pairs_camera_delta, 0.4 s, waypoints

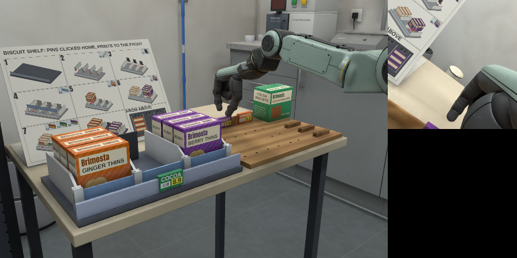R 90 -61 1086, -14 87 48, -58 -47 67, 8, tips 19 37 148, 21 76 150, 8 52 90, -13 48 80. Base. Camera 1151, -1 -95 -31

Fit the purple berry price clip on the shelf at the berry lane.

position x=-2 y=+14 z=+3 rotation rx=+0.1 ry=-0.4 rz=-0.1 grip=+1 thumb thumb_x=+0 thumb_y=+0 thumb_z=+0 index index_x=+0 index_y=-1 index_z=+0 middle middle_x=+0 middle_y=+0 middle_z=+0 ring ring_x=+0 ring_y=+0 ring_z=+0 | base forward=+0 left=+0 turn_left=+0.0
